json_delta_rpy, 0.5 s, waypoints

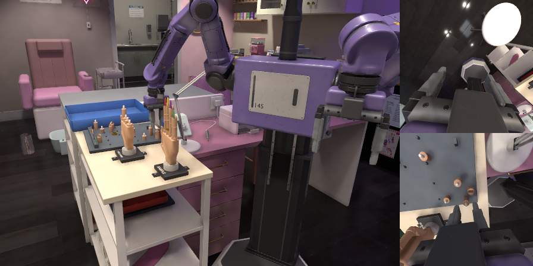R 200 -469 81, 0 0 -100, -86 51 0, 30. L 504 248 244, 0 0 -100, 0 -100 0, 94. Base. Camera 1115 268 475, -81 -47 -35, -51 86 2

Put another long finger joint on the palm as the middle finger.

{"right": {"position": {"x": 0.0, "y": -1.1, "z": -37.1}, "rotation": {"roll": -0.1, "pitch": 0.0, "yaw": 0.4}}, "left": {"position": {"x": 0.2, "y": -0.3, "z": -0.1}}}
